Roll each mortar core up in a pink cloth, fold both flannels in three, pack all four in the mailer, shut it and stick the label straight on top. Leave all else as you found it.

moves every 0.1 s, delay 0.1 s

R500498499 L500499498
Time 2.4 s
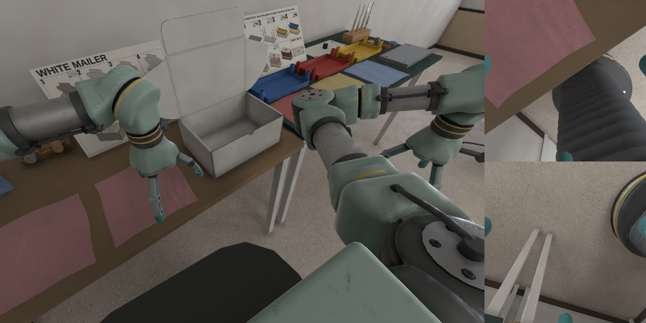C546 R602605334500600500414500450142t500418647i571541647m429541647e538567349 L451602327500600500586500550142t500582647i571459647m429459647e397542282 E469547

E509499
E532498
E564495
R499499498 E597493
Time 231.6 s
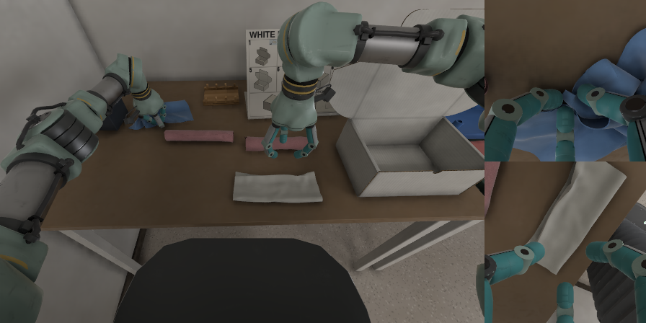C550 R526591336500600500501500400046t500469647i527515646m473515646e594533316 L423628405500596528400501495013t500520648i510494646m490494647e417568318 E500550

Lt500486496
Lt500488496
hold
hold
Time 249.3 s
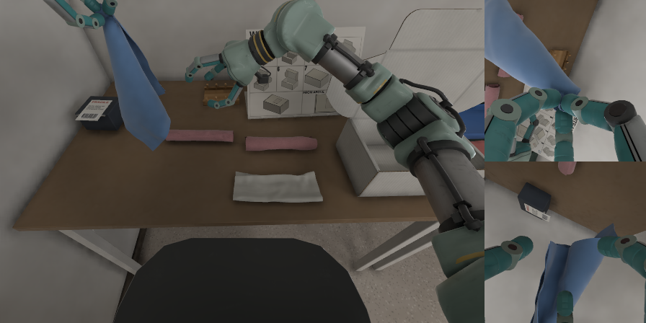C550 R476569369418556514484501401070t500457647i537521646m463521646e577563323 L440527355499574567423457547005t500504644i511493647m489492648e385517291 E500550

R488498507501503507500
R495498502
hold
hold
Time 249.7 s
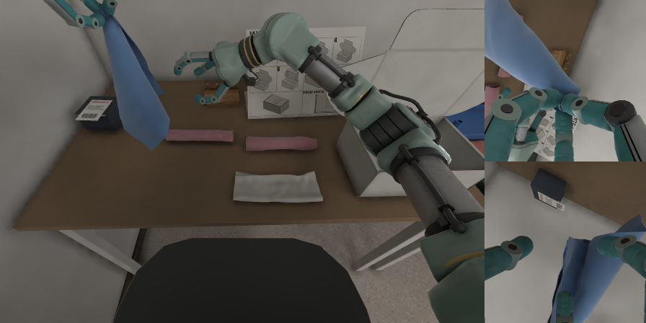C550 R470568373414547517480500402070t500457647i537521646m463521646e573568323 L440527355499574567423457547005t500504644i511493647m489492648e385517291 E500550

hold
hold
hold
hold
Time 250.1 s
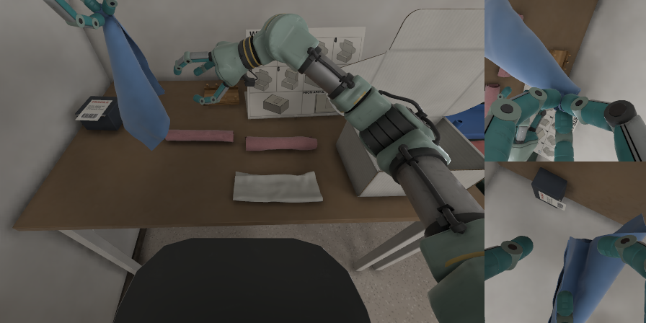C550 R470568373413547518480500402070t500457647i537521646m463521646e573568323 L440527355499574567423457547005t500504644i511493647m489492648e385517291 E500550

hold
Rt500501500i491495500m509495500
Ri495497502m506497502
Ri495497502m506497502
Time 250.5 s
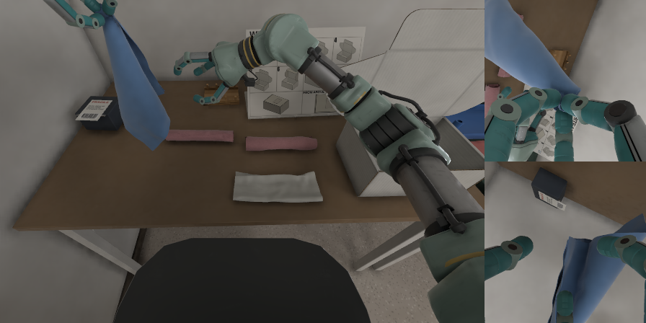C550 R470568373413547518480500402067t500457647i535520646m464520646e573568323 L440527355499574567423457547005t500504644i511493647m489492648e385517291 E500550

Rt500501500i495497502m506497502
Ri494497502m506497502
Ri494496501m506496501
Ri492496500m508496500
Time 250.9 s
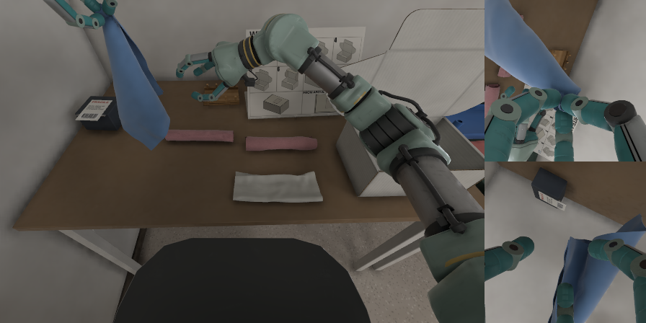C550 R470568373413547518480500402055t500458647i528516649m472516649e573568323 L440527355499574567423457547005t500504644i511493647m489492648e385517291 E500550

Ri491495499m509495499
Ri491495499m509495499
Ri491495498m509495498
Ri491495498m508495498
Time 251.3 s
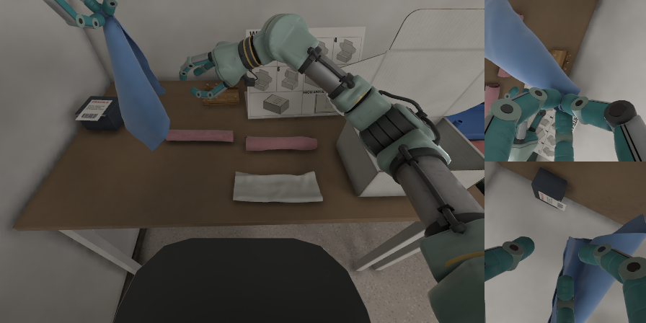C550 R470568373413547518480500402041t500459647i519511649m481511649e573568323 L440527355499574567423457547005t500504644i511493647m489492648e385517291 E500550

hold
hold
hold
hold
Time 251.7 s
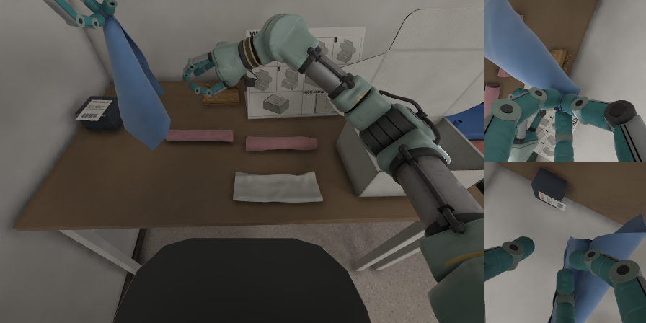C550 R470568373413547518480500402028t500459647i511506647m489506647e573568323 L440527355499574567423457547005t500504644i511493647m489492648e385517291 E500550

hold
R501498498
hold
hold
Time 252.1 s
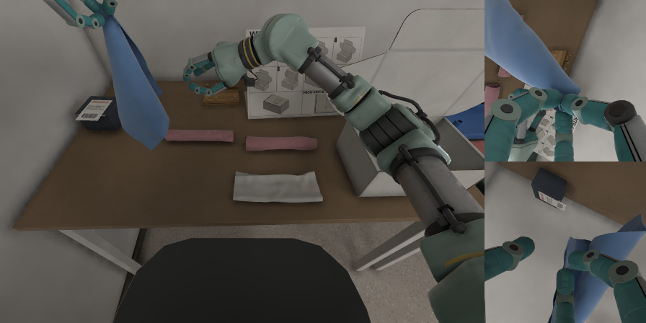C550 R470568373413547518480500402028t500459647i510506647m489506647e573568323 L440527355499574567423457547005t500504644i511493647m489492648e385517291 E500550

hold
R498498498500498500500
R493499497500495500500
R487500496500492500500
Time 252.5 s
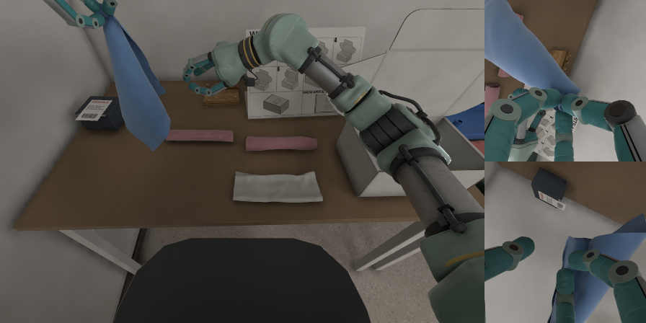C550 R470568373413547517481500402028t500459647i510506647m489506647e573568323 L440527355499574567423457547005t500504644i511493647m489492648e385517291 E500550

R483501496501490500500
R481501496501489500500
R479501496500489500500
R479502496500491500500
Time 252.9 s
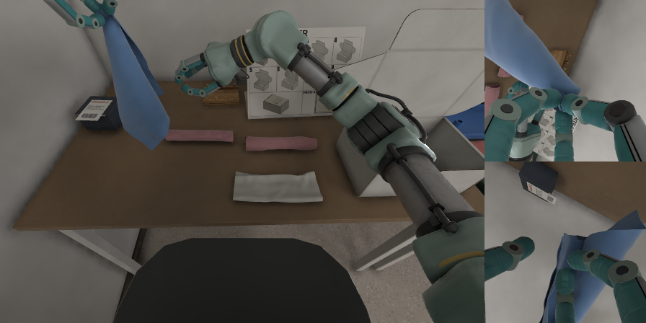C550 R464569372412547508492500400028t500459647i510506647m489506647e566567324 L440527355499574567423457547005t500504644i511493647m489492648e385517291 E500550

R480503496500494500500
R483504497
R486503498500499501500
R488504498
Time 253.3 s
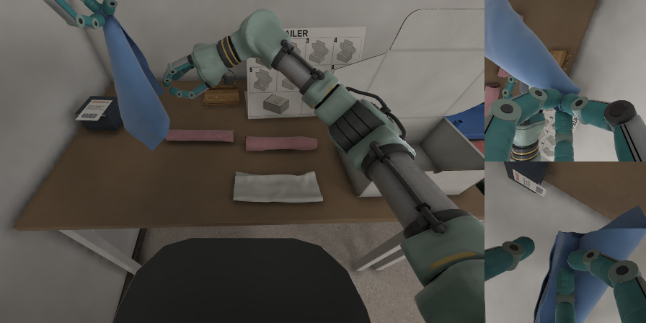C550 R457570370412547500500500400028t500459647i510506647m489506647e557567325 L440527355499574567423457547005t500504644i511493647m489492648e385517291 E500550

R489504498
R489505498500500500500
R490505499
R492505499
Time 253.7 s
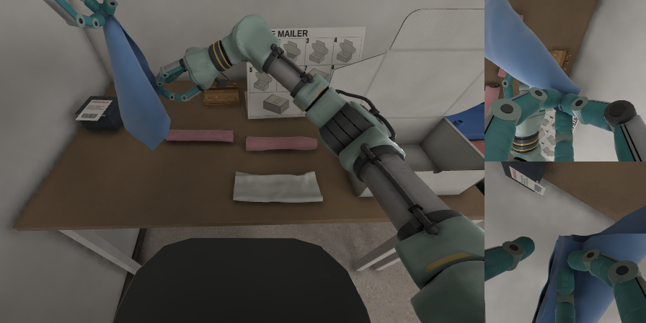C550 R452572370412547499501500400028t500459647i510506647m489506647e553568325 L440527355499574567423457547005t500504644i511493647m489492648e385517291 E500550

R494504499
hold
hold
R501499498
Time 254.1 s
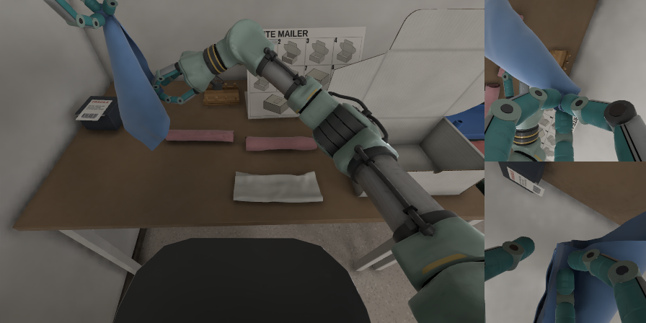C550 R449574370412547499501500400028t500459647i510506647m489506647e550568324 L440527355499574567423457547005t500504644i511493647m489492648e385517291 E500550

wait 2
R499500499
R498501499
R498501498
hold
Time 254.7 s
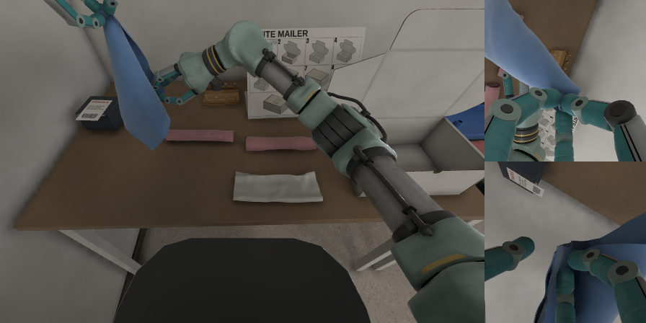C550 R449575370412547499501500400028t500459647i510506647m489506647e549569324 L440527355499574567423457547005t500504644i511493647m489492648e385517291 E500550

hold
hold
Rt500502500
Rt500510502
Rt500508503
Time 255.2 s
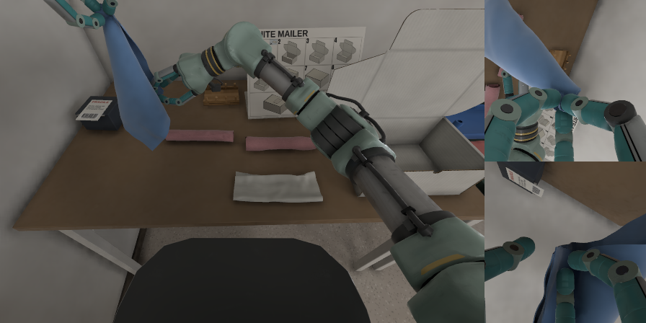C550 R448575370412547499501500400027t500460647i510506647m489506647e549569324 L440527355499574567423457547005t500504644i511493647m489492648e385517291 E500550

Rt500509502
Rt500512500
Rt500514499
Rt500515498
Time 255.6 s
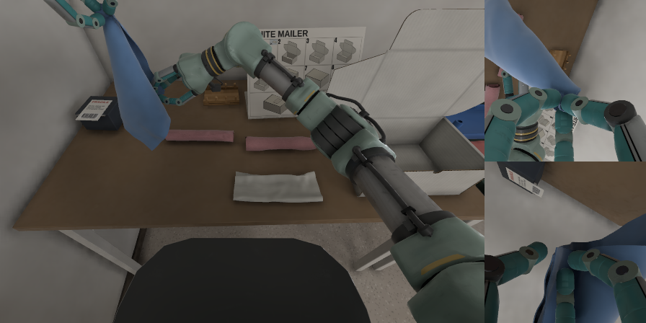C550 R448575370412547499501500400017t500474649i510506647m489506647e549569324 L440527355499574567423457547005t500504644i511493647m489492648e385517291 E500550

Rt500515496
Rt500515495
Rt500513495
hold
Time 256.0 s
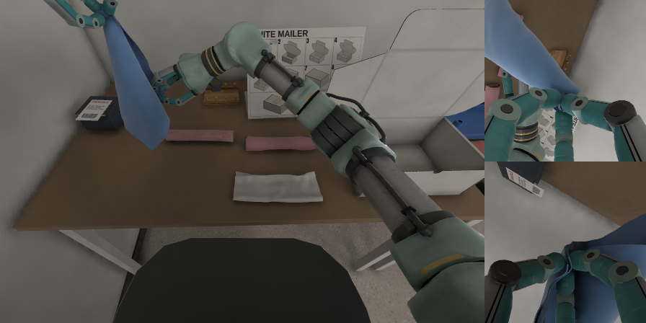C550 R448575370412547499501500400006t500492645i510507647m489506647e549569324 L440527355499574567423457547005t500504644i511493647m489492648e385517291 E500550

hold
hold
hold
hold
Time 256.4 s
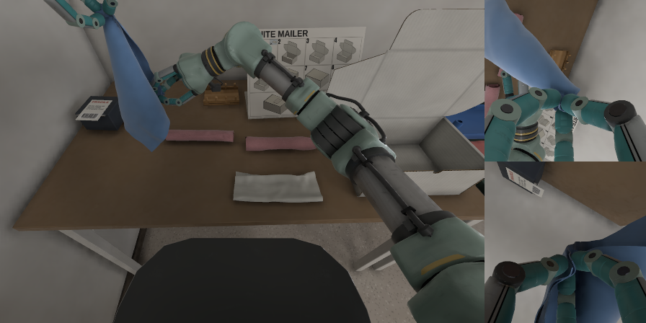C550 R448575370412547499501500400005t500494645i510508647m489508647e549569324 L440527355499574567423457547005t500504644i511493647m489492648e385517291 E500550

hold
Rt500491500
Rt500493498
Rt500492499
Rt500488502
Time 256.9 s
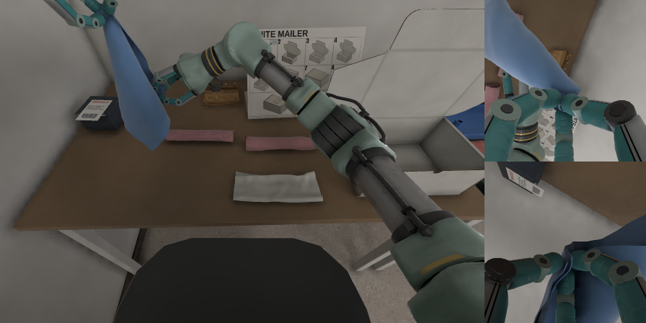C550 R448575370412547499501500400009t500488643i510507647m489506647e549569324 L440527355499574567423457547005t500504644i511493647m489492648e385517291 E500550

Rt500486503
Rt500486503
Rt500486502
Rt500486501
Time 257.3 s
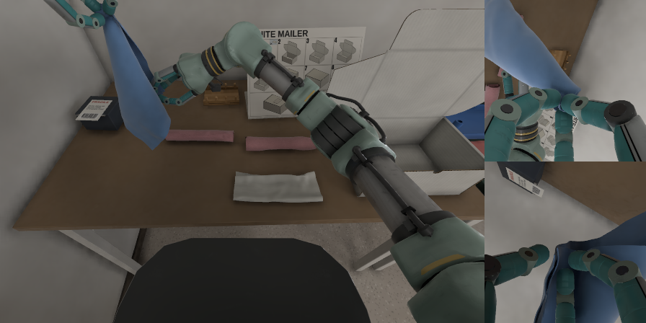C550 R448575370412547499501500400019t500472647i510506647m489506647e549569324 L440527355499574567423457547005t500504644i511493647m489492648e385517291 E500550

Rt500489500
hold
hold
hold
